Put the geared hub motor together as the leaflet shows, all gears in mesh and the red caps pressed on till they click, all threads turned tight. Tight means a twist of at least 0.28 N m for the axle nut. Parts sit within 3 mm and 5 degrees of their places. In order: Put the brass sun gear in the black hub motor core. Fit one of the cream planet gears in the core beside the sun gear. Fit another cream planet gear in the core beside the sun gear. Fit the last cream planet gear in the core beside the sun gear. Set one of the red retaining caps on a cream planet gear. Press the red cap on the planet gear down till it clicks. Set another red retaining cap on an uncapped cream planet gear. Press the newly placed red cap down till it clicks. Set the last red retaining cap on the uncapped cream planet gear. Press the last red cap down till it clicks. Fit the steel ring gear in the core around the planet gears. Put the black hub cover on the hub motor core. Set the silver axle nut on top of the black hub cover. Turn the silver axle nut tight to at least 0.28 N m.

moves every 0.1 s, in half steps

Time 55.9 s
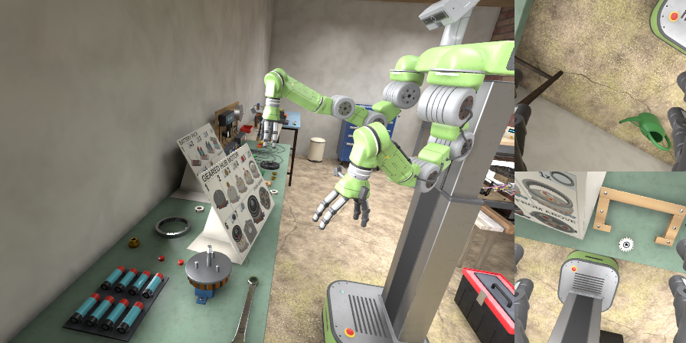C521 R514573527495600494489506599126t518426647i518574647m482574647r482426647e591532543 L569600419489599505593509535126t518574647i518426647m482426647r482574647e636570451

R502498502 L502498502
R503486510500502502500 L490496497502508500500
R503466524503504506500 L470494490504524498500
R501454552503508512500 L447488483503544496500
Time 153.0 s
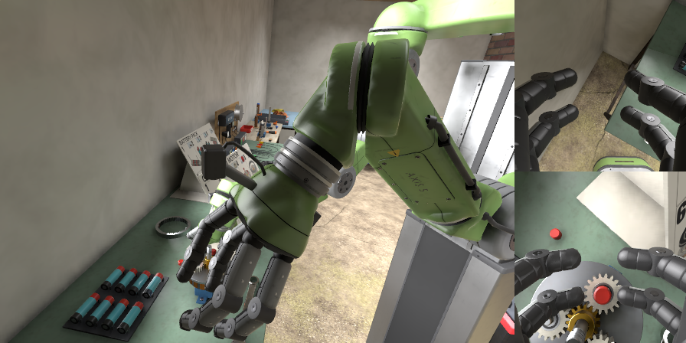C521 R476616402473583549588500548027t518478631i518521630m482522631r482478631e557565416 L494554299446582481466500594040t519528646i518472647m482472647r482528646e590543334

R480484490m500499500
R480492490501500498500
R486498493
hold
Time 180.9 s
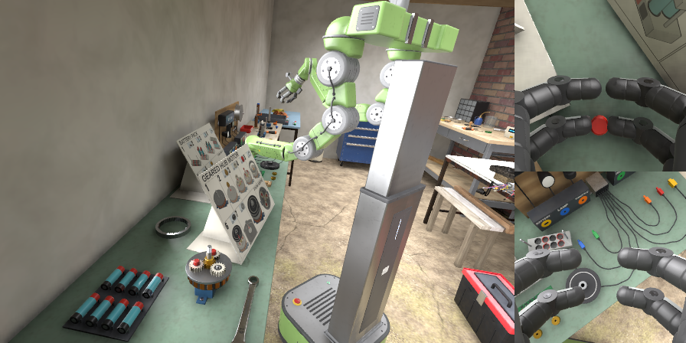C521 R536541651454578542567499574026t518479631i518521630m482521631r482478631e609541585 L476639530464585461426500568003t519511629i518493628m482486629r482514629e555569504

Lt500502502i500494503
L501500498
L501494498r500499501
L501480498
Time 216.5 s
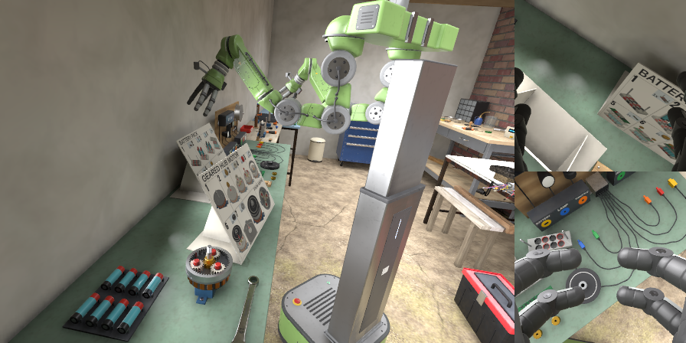C521 R536542651454578542567499574026t518479631i518521630m482521631r482478631e609542585 L446538503452585479461500592126t519574647i518426647m482426647r482574647e532535501

L531498604501522498500
L536502604503524500500
L540504602502524501500
Re499498502 L543510601500524500500e516518532
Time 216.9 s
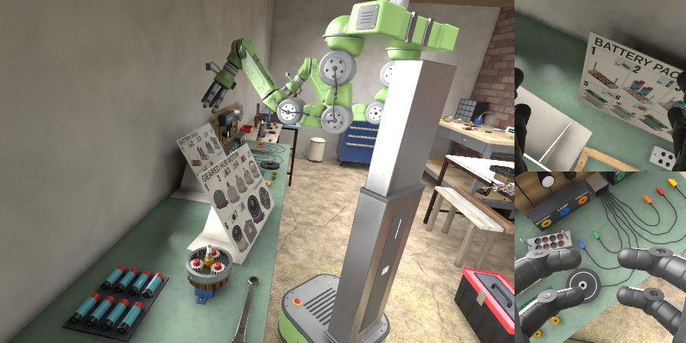C521 R536541651454578542567499574026t518479631i518521630m482521631r482478631e609542585 L452538526449585488477500597126t519574647i518426647m482426647r482574647e536536508

L546514598500524500500
L549518598501524498500
L553520596503524500500
L555526593503524500500
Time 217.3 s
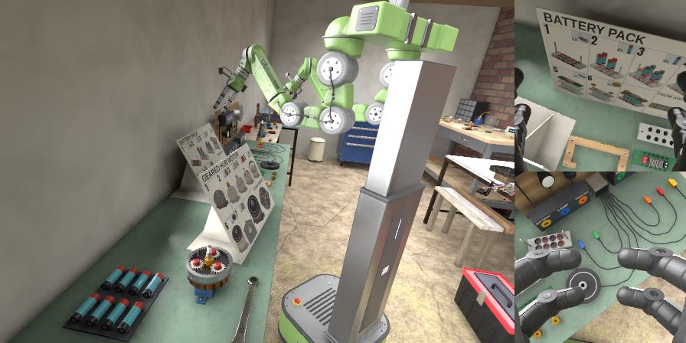C521 R536541651454578542567499574026t518479631i518521630m482521631r482478631e609542585 L462542547448585496494500600126t519574647i518426647m482426647r482574647e540539513

L556530591500526500500
L556530588500526500500
L557534587502524501500
L558538585502524501500
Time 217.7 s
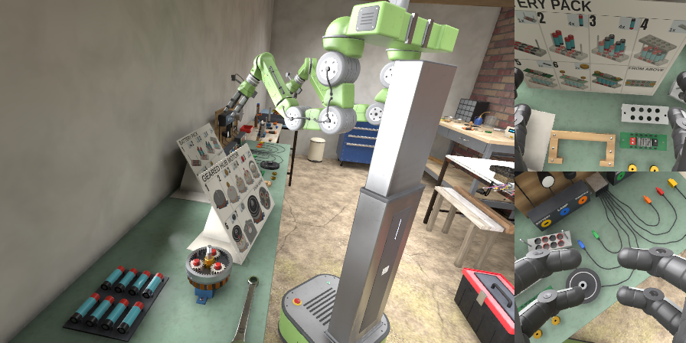C521 R536541651454578542567499574026t518479631i518521630m482521631r482478631e609542585 L473549566448585505511501599126t519574647i518426647m482426647r482574647e546544518

L559542583500526500500
L559544581501526498500
L560546579503524500500
L560548576502524501500
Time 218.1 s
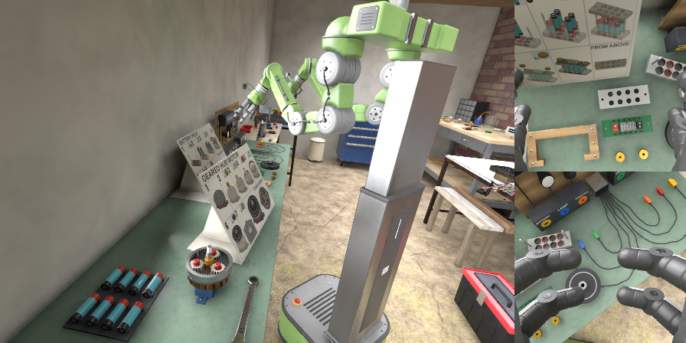C521 R536541651454578542567499574026t518479631i518521630m482521631r482478631e609542585 L486559584450585515529500596126t519574647i518426647m482426647r482574647e550550521

L558552575502526501500
L557556574502526501500
L557558574502524501500
L555560573503524502500
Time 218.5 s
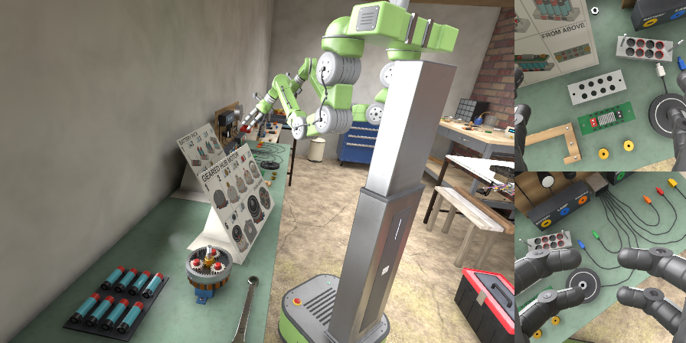C521 R536541651454578542567499574026t518479631i518521630m482521631r482478631e609542585 L498570601452585523545501589126t519574647i518426647m482426647r482574647e554555524

L555562570504526501500
L553566569503526500500
L550568566502524501500
L547574567503524502500
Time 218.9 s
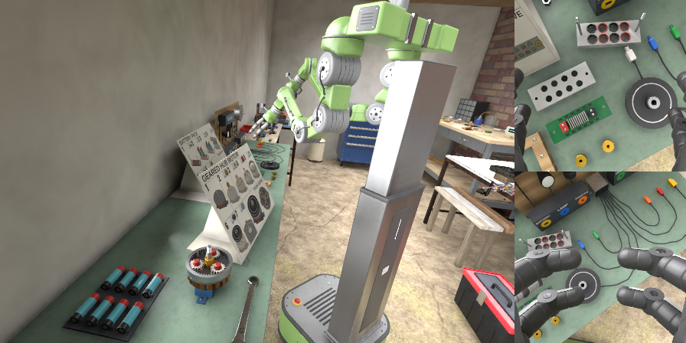C521 R536541651454578542567499574026t518479631i518521630m482521631r482478631e609542585 L509584616456584532560501580126t519574647i518426647m482426647r482574647e557559527

L546576565503526502500
L543578563504526501500
L541580559504524501500
L536584555504522501500
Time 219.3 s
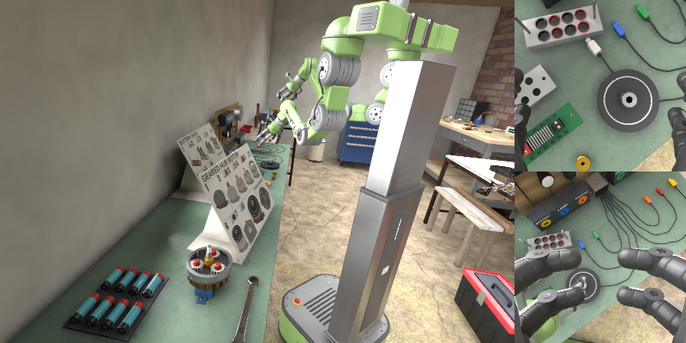C521 R536541651454578542567499574026t518479631i518521630m482521631r482478631e609542585 L518601630462583541573501568126t519574647i518426647m482426647r482574647e559562530

L531588552504520501500
L526594545504520501500
L519596537503516502500
L511584521502510501500
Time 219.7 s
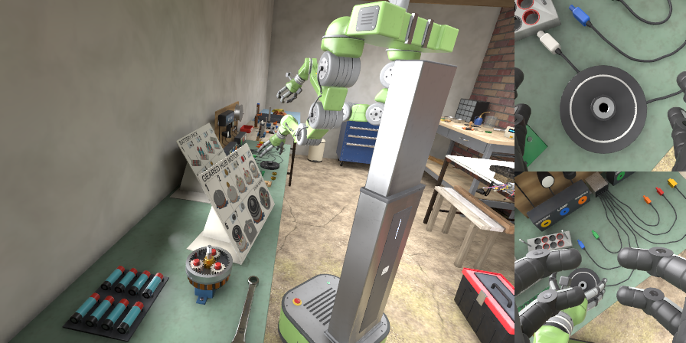C521 R536541651454578542567499574026t518479631i518521630m482521631r482478631e609542585 L524620641467582546582501558126t519574647i518426647m482426647r482574647e560563536

L504562508
L500534500503502500500
hold
L499500494
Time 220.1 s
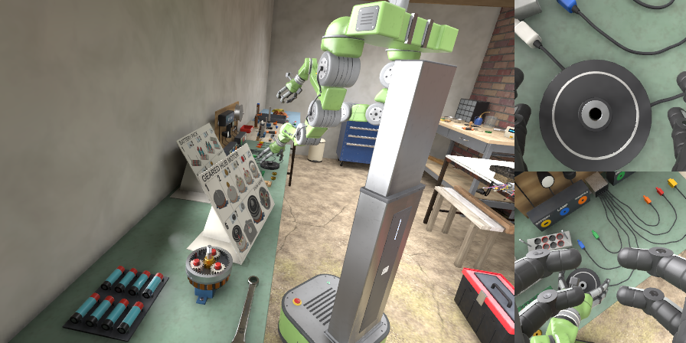C521 R536542651454578542567499574026t518479631i518521630m482521631r482478631e609542585 L525629642468582548583500556126t519574647i518426647m482426647r482574647e560564537

hold
hold
L498504499500502500500
L498512499500506500500
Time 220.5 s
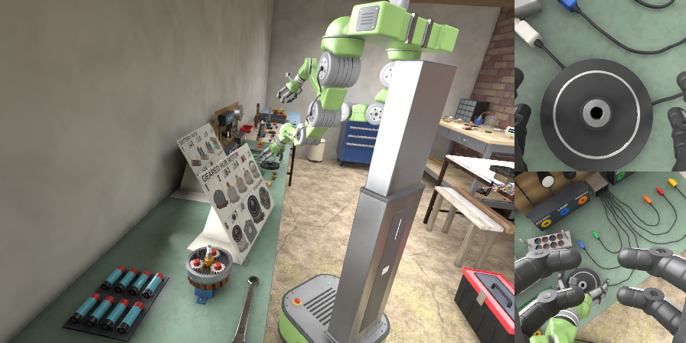C521 R536541651454578542567499574026t518479631i518521630m482521631r482478631e609542585 L525629642468581548583500556126t519574647i518426647m482426647r482574647e559564537

L498520496500510500500
L498522493500510500500
L498520493500510500500
L501514496500508500500
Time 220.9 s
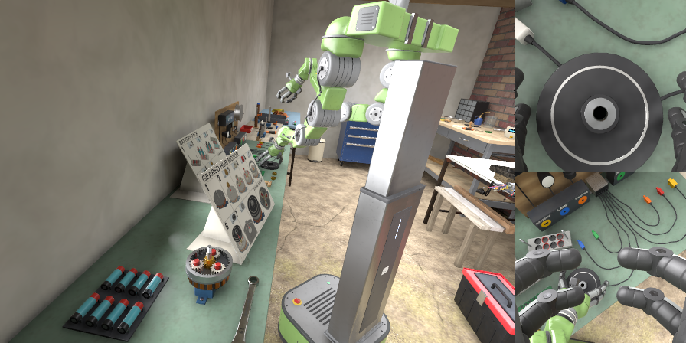C521 R536541651454578542567499574026t518479631i518521630m482521631r482478631e609542585 L524634641471582550587500550126t519574647i518426647m482426647r482574647e558564536

L501506498
hold
hold
hold
Lt500494500i500505500m500506500r500494500
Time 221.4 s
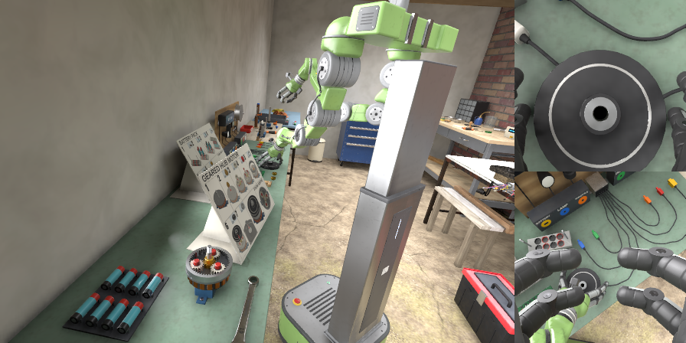C521 R536542651454578542567499574026t518479631i518521630m482521631r482478631e609542585 L524635642472582550588500548126t519573647i518426647m482426647r482574647e558564537

Lt500489500i500511500m500512500r500489500
Lt500489500i500511500m500511500r500488500
Lt500491500i500511500m500511500r500499500
Lt500494500i500504500m500499501r500502501
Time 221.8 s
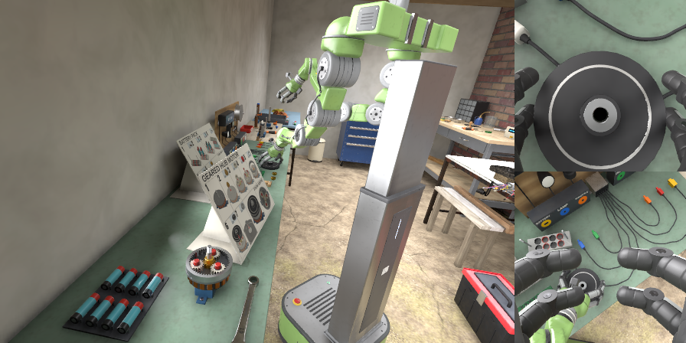C521 R536541651454578542567499574026t518479631i518521630m482521631r482478631e609542585 L524635642472582550588500548103t519559647i518441647m482434646r482569646e558564537

Lt500496500i500504500m500498501r500502501
Lt500505501i500504501m500508502r500491502
Lt500495502i500518501m500525502r500475503
L500500497t500482501i500534498m500541500r500459501
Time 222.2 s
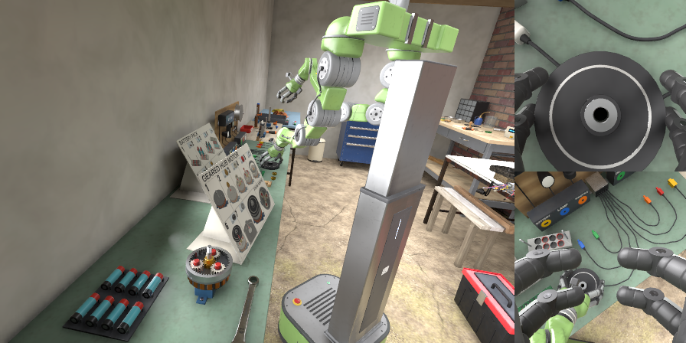C521 R536541651454578542567499574026t518479631i518521630m482521631r482478631e609542585 L524635642472582550588500548088t519556649i518452648m482435647r482566647e558564537

Lt500473500i500541494m500551497r500449498
Li500529495
Li500513498
Lt500499500i500499502m500548498r500452499
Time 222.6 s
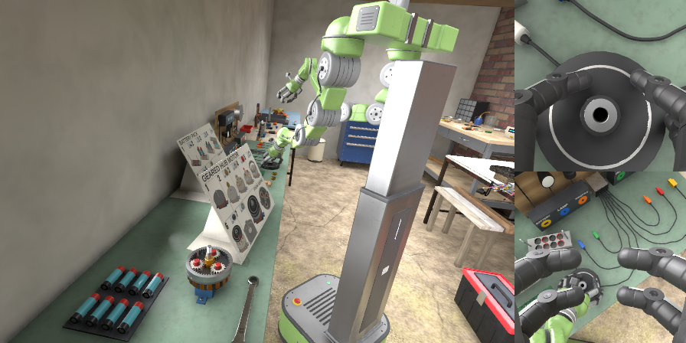C521 R536541651454578542567499574026t518479631i518521630m482521631r482478631e609542585 L524635642472582551588500548031t519533648i518486644m482436647r482566647e558564537

Lt500523498i500458503m500509500r500489500
Lm500511499r500487499
Lm500513500r500485500
Lm500516501r500483501
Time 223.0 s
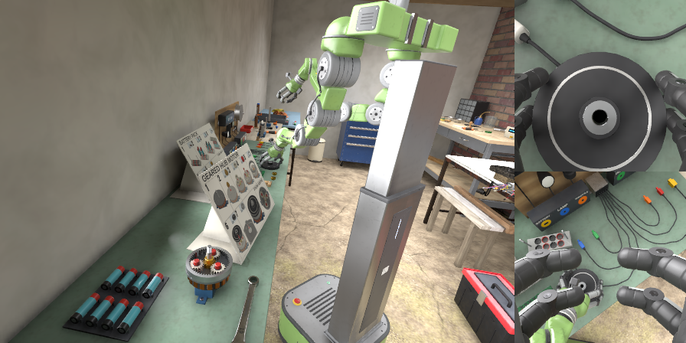C521 R536542651454578542567499574026t518479631i518521630m482521631r482478631e609542585 L524635642472582550588500548093t519555646i518446647m482434644r482566644e558564537

Lt500502500m500518502r500482502
Lm500520502r500480502
Lm500521502r500478502
Lm500523502r500476502
Lm500525503r500475502
Lm500527503r500473502
Lm500529503r500471502
Lm500530502r500469502
Lm500532502r500468502
L501494498m500534502r500466502
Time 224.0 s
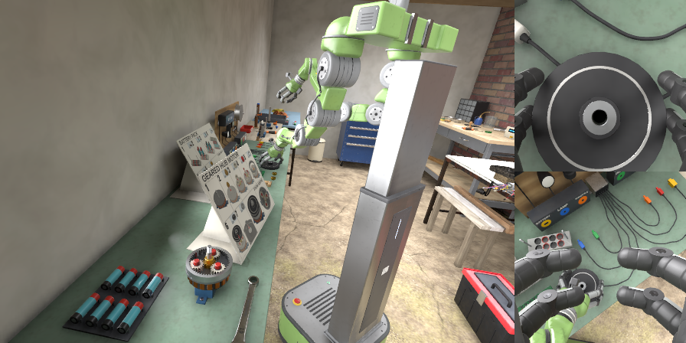C521 R536541651454578542567499574026t518479631i518521630m482521631r482478631e609542585 L524635641472582550588500548097t519557647i518444646m482434644r482565644e558564536

L501488496m500536502r500464502
L499474494m500537502r500463502
L487450487500492500500m500539502r500461502
L471428475500482500500m500541501r500459501
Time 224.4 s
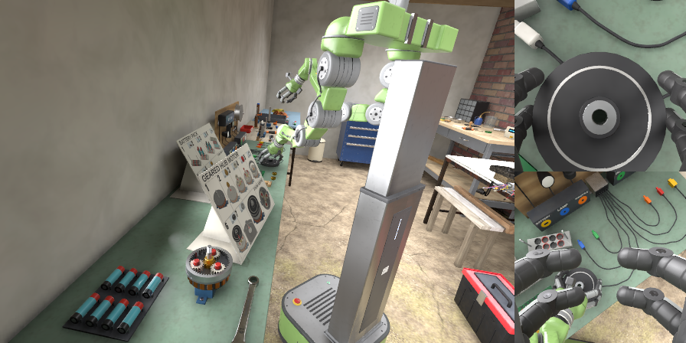C521 R536542651454578542567499574026t518479631i518521630m482521631r482478631e609542585 L522628640470582550586500551097t519557647i518444646m482435645r482565645e558565535

L456420456500472500500m500542501r500458501
L444424442500466500500m500544500r500456500
L441430432500464500500m500545500r500455500
L440434427499464502500m500547499r500453499
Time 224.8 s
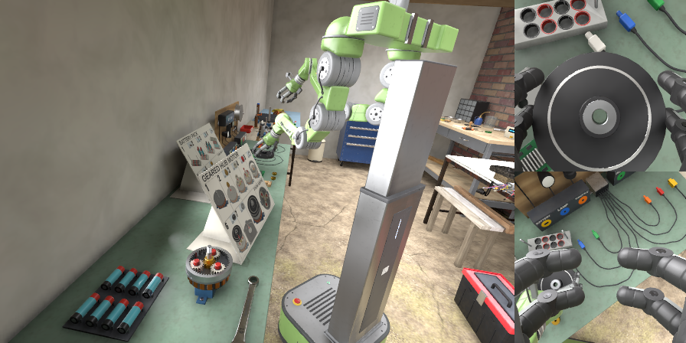C521 R536541651454578542567499574026t518479631i518521630m482521631r482478631e609542585 L511613628460582542572499570097t519557647i518444646m482435645r482565645e558566528

L441438422499466502500m500549499r500452499
L442440421499466502500r500450498
L445444417500466500500m500550498
L445444415500466500500
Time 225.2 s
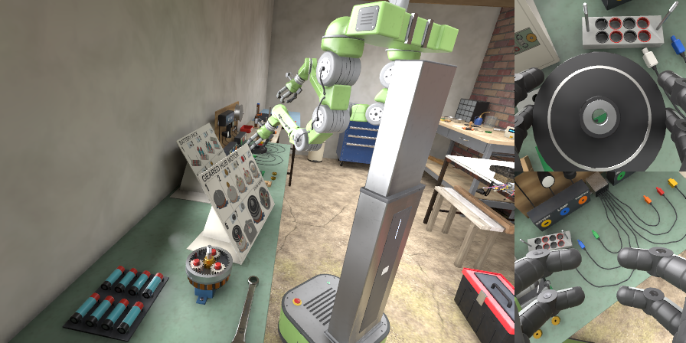C521 R536542651454578542567499574026t518479631i518521630m482521631r482478631e609542585 L499601611451581532554499584097t519557647i518444646m482435645r482565645e557566521

L447446411497468500500
L448448410497468500500
L449450408499468502500
L452452408499470502500
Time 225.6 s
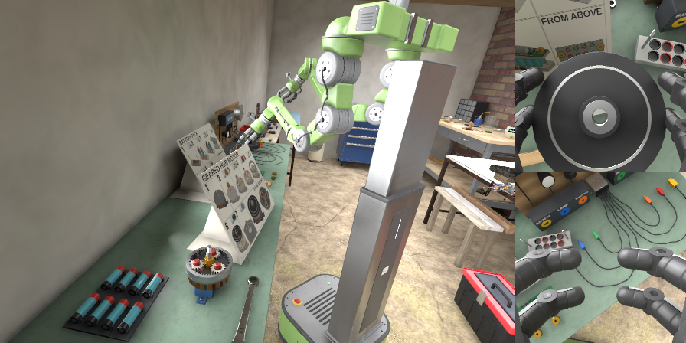C521 R536542651454578542567499574026t518479631i518521630m482521631r482478631e609542585 L488591592445581520534499594097t519557647i518444646m482435645r482565645e556565515

L455454405497470500500
L456454403498470499500
L456456403500472500500
L457458402499472502500
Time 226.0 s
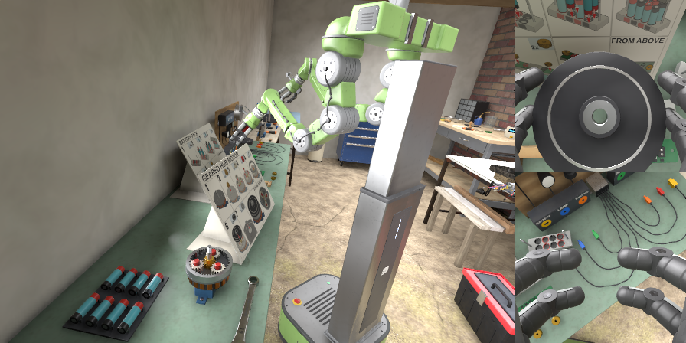C521 R536541651454578542567499574026t518479631i518521630m482521631r482478631e609542585 L478582572443582509515499599097t519557647i518444646m482435645r482565645e555564510

L458460400497472500500
L460460398497472500500
L462460398500472500500
L464462396500474500500
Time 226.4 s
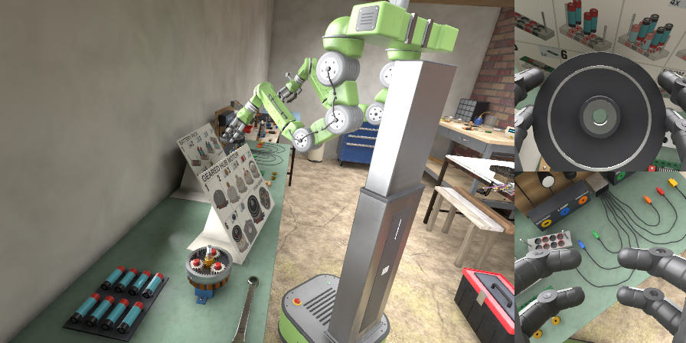C521 R536542651454578542567499574026t518479631i518521630m482521631r482478631e609542585 L470574551442582498496499600097t519557647i518444646m482435645r482565645e554562506

L465464395497474500500
L468466394497474500500
L470468394497474500500
L470468394500476500500
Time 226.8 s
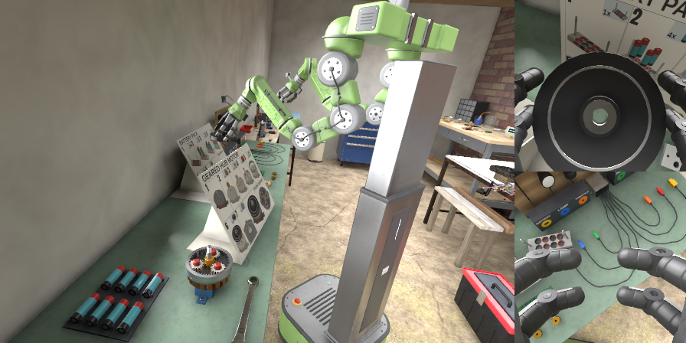C521 R536541651454578542567499574026t518479631i518521630m482521631r482478631e609542585 L462568529444582488478500598097t519557647i518444646m482435645r482565645e552559503

L472468392500476500500
L474470392497476500500
L477472392497476500500
L477472392499476502500
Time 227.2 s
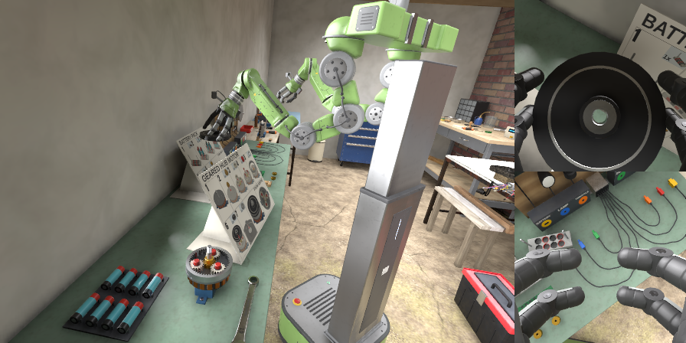C521 R536541651454578542567499574026t518479631i518521630m482521631r482478631e609542585 L456562507446582478462500593097t519557647i518444646m482435645r482565645e549557499

L480476391500476500500
L483476391500478500500
L487478389499478502500
L490480389497478500500
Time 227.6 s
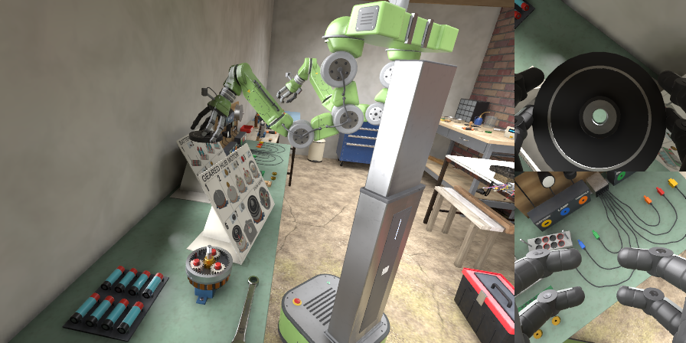C521 R536541651454578542567499574026t518479631i518521630m482521631r482478631e609542585 L452558483451582470448499585097t519557647i518444646m482435645r482565645e545554495

L490482389497478500500
L491484390500480500500
L495486388500480500500
L500488389499480502500
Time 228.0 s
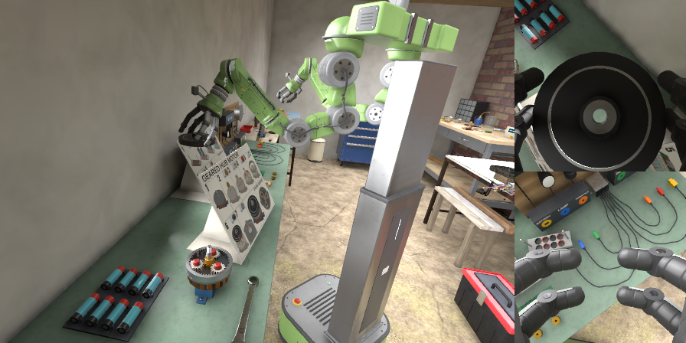C521 R536541651454578542567499574026t518479631i518521630m482521631r482478631e609542585 L450556460456582463436500577097t519557647i518444646m482435645r482565645e539552490

L504492387499480502500
L507496389499480502500
L511498387497480500500
L514504390498480499500
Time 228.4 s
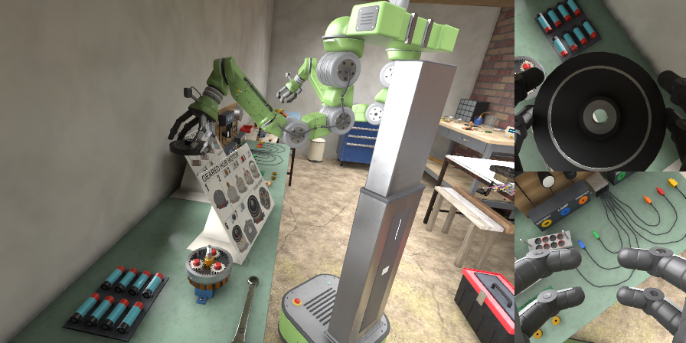C521 R536541651454578542567499574026t518479631i518521630m482521631r482478631e609542585 L451556436462582457425500567097t519557647i518444646m482435645r482565645e535551482

L518508391500482500500
L523514391499482502500
L530522395499484502500
L535528398499484502500
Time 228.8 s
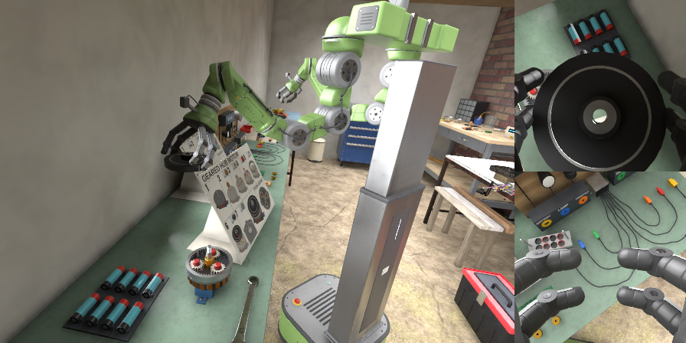C521 R536541651454578542567499574026t518479631i518521630m482521631r482478631e609542585 L456560413467582453418500557097t519557647i518444646m482435645r482565645e533551474

L543538404500484500500
L548548411500486500500
L551560421500488500500
L552568432497488500500
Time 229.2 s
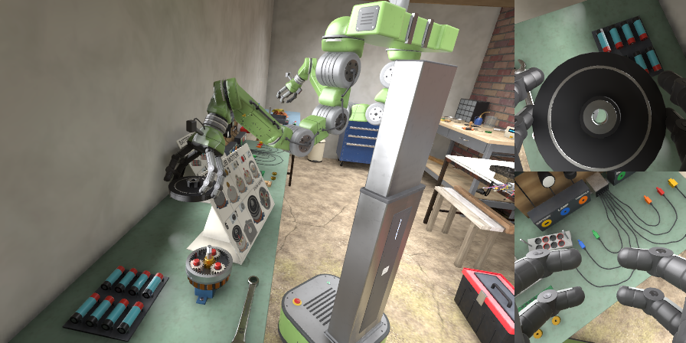C521 R536541650454578542567499574026t518479631i518521630m482521631r482478631e609542585 L466571394472582450412500548097t519557647i518444646m482435645r482565645e537554468

L553580447499490502500
L550590461499494502500
L542598474500496500500
L532600484
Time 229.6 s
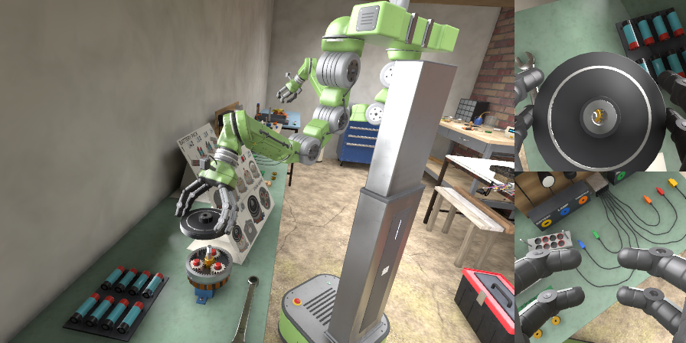C521 R536541651454578542567499574026t518479631i518521630m482521631r482478631e609542585 L475591386474582449410500544097t519557647i518444646m482435645r482565645e544562469

L520584493498498499500
L511560499
L503528502499500502500
hold
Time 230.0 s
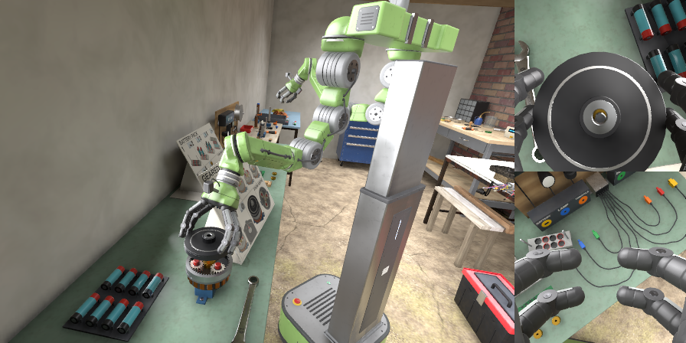C521 R536541651454578542567499574026t518479631i518521630m482521631r482478631e609542585 L476602386475581448410500544097t519557647i518444646m482435645r482565645e547566471

hold
hold
hold
L503504502501500498500
L504510505504500498500
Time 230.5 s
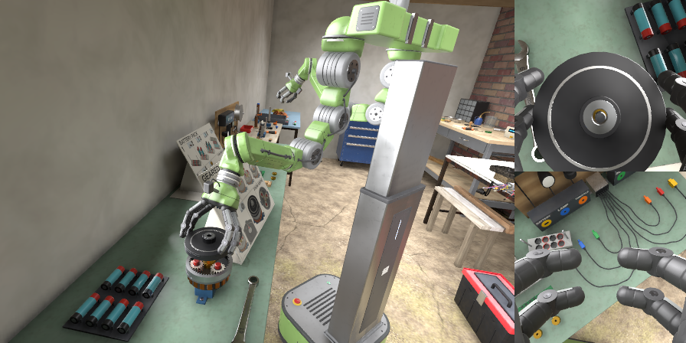C521 R536541651454578542567499574026t518479631i518521630m482521631r482478631e609542585 L476603386475582448410500544097t519557647i518444646m482435645r482565645e547566471

L502514504504500498500
L503516502
L503528502
L504538501
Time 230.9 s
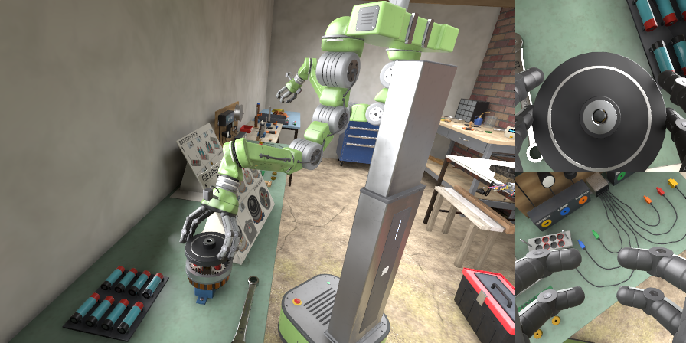C521 R536541651454578542567499574026t518479631i518521630m482521631r482478631e609542585 L476608387476583449410500544097t519557647i518444646m482435645r482565645e547566471

L503540500
L503534500
L503522500
L503512500
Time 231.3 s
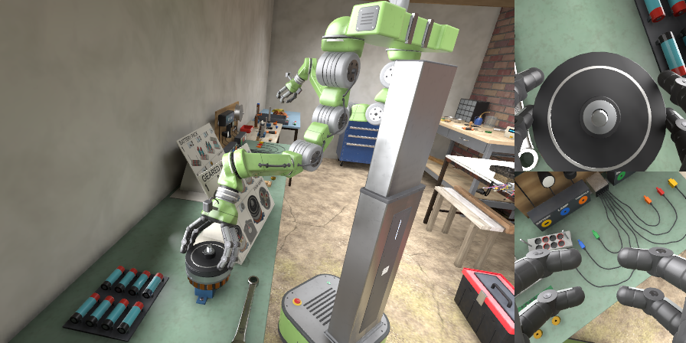C521 R536541651454578542567499574026t518479631i518521630m482521631r482478631e609542585 L476615387476583449410500544097t519557647i518444646m482435645r482565645e547568472

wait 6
L504500501
hold
hold
L504500501
Lt500505500i500494500m500504502r500496502
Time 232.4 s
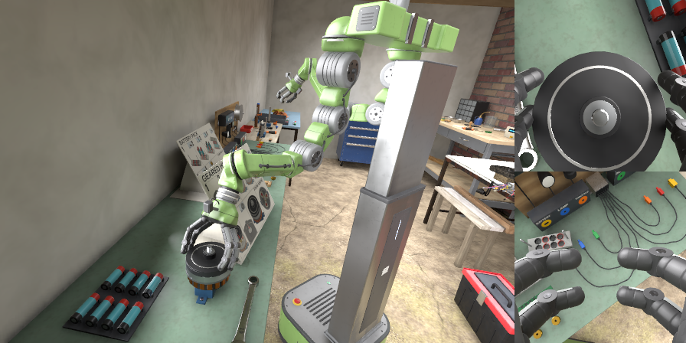C521 R536541651454578542567499574026t518479631i518521630m482521631r482478631e609542585 L477615387476583449410500544097t519557647i518444646m482435645r482565645e547568472

Lt500511500i500488500m500498502r500502502
Lt500512500i500484500m500492502r500508502
Lt500511500i500488500m500492502r500508502
Lm500495500
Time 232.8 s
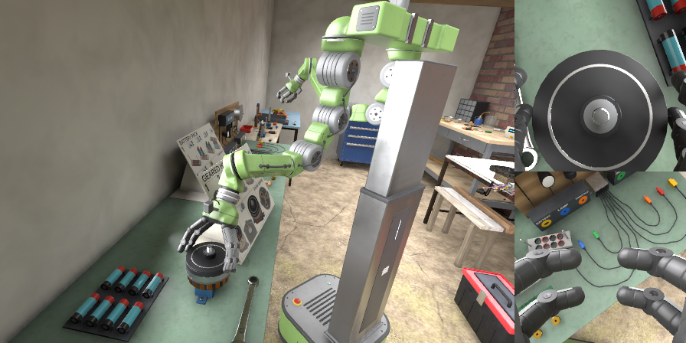C521 R536541651454578542567499574026t518479631i518521630m482521631r482478631e609542585 L477615387476583449410500544126t519570647i518427646m482426647r482574647e548568472

Lt500504500r500501500
Lr500498500
L503498500
hold
L503492500
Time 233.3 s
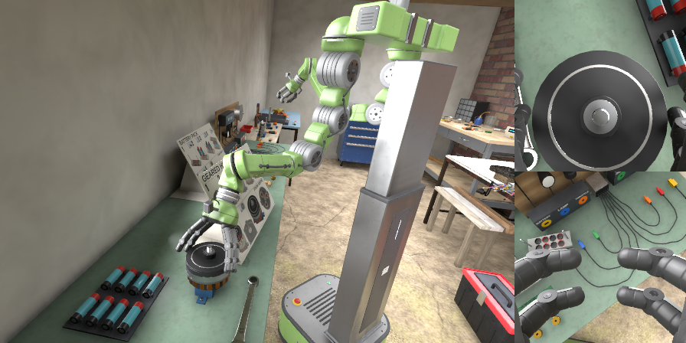C521 R536541651454578542567499574026t518479631i518521630m482521631r482478631e609542585 L477615387476583449410500544126t519575647i518426647m482426647r482574647e548568472

L503480500
L503472500
L503468500
L503476500
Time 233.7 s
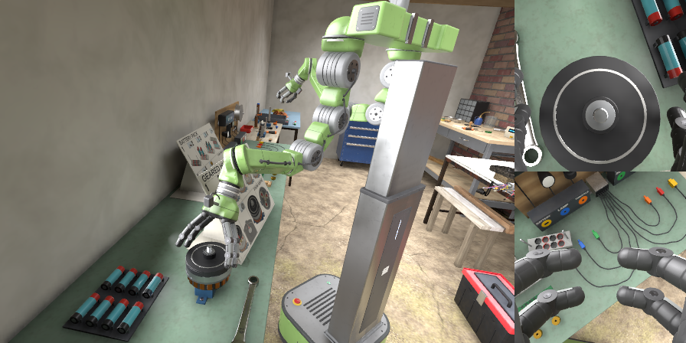C521 R536541651454578542567499574026t518479631i518521630m482521631r482478631e609542585 L477611387476583449410500544126t519575647i518426647m482426646r482574647e547567472

hold
L503496500
hold
hold
L500476500t500494500i500506500m500506500r500495500
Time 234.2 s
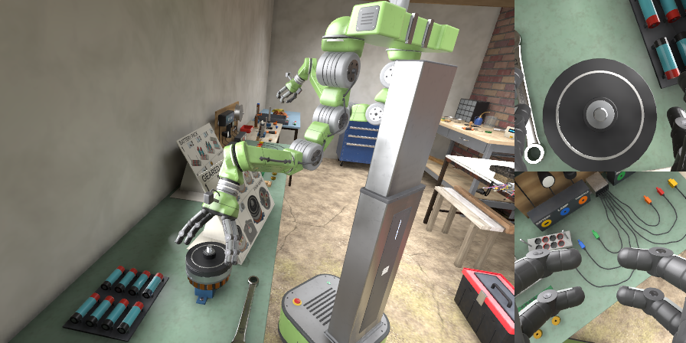C521 R536541651454578542567499574026t518479631i518521630m482521631r482478631e609542585 L477609387476583449410500544126t519575647i518426647m482426646r482574647e547567472

L498450503t500488500i500511500m500512500r500489500
L493424512t500489500i500511500m500512500r500489500
L487412523500500500500t500491500i500511500m500511500r500490500
L483404532t500494500i500511500m500511500r500490500
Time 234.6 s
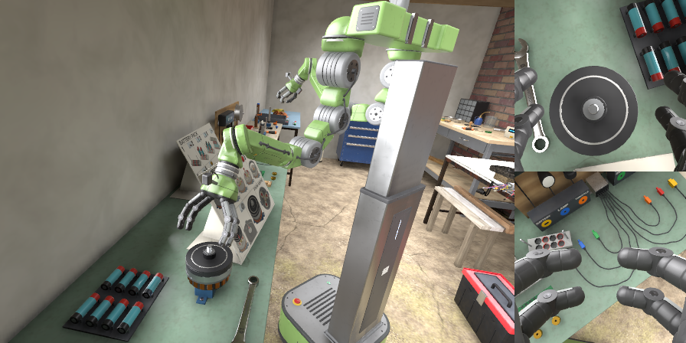C521 R536541651454578542567499574026t518479631i518521630m482521631r482478631e609542585 L475595389475582449410500544106t519561647i518439647m482440647r482561647e545564471

L480406543500498500500t500495500i500511500m500511500r500490500
L484410551499496502500t500495500i500511500m500511500r500490500
L489414557499494502500t500493500i500511498m500511497r500490500
L497416563500492500500t500492500i500511494m500511493r500490496
